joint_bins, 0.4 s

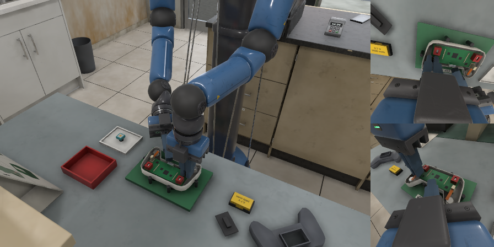R joints -30 -3 76 56 -11 -60, 505 70 919, 71 59 -38, 64 -77 1, 0. L joints -9 15 79 0 -94 10, 527 142 920, 1 0 -100, 1 -100 0, 6. Torso joints 832. Base. Camera 934 371 1472, -67 -38 -64, -50 87 0

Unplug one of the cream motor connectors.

129 129 126 130 127 126 1 128 129 128 128 126 128 0 128 128 128 128
